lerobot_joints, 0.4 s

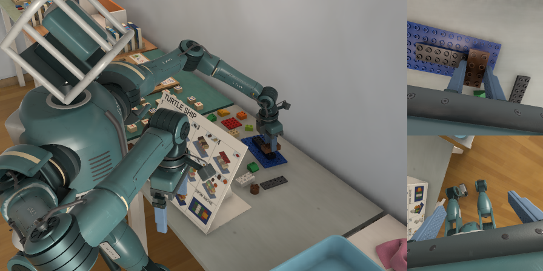R joints 116 41 -87 120 -62 97 -98, 330 -124 1112, 0 0 -100, 0 -100 0, 110. L joints 90 76 -117 76 -90 57 43, 438 577 821, 13 11 -99, 66 -75 0, 31. Torso joints 388. Base. Camera 602 -789 1795, -24 79 -57, 95 30 1
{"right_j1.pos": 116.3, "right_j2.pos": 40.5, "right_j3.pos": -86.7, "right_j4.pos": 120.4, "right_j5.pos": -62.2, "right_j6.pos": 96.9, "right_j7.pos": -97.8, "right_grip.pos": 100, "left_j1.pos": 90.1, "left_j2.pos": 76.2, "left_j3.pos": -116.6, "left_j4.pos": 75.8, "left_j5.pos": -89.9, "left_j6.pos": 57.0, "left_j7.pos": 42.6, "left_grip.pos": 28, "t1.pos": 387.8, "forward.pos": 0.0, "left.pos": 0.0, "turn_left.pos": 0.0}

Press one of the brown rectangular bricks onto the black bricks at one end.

{"right_j1.pos": 116.4, "right_j2.pos": 40.5, "right_j3.pos": -86.7, "right_j4.pos": 120.4, "right_j5.pos": -62.2, "right_j6.pos": 96.9, "right_j7.pos": -97.8, "right_grip.pos": 100, "left_j1.pos": 89.4, "left_j2.pos": 75.9, "left_j3.pos": -116.7, "left_j4.pos": 75.4, "left_j5.pos": -89.7, "left_j6.pos": 56.2, "left_j7.pos": 42.2, "left_grip.pos": 16, "t1.pos": 387.8, "forward.pos": -0.1, "left.pos": 0.0, "turn_left.pos": 0.0}
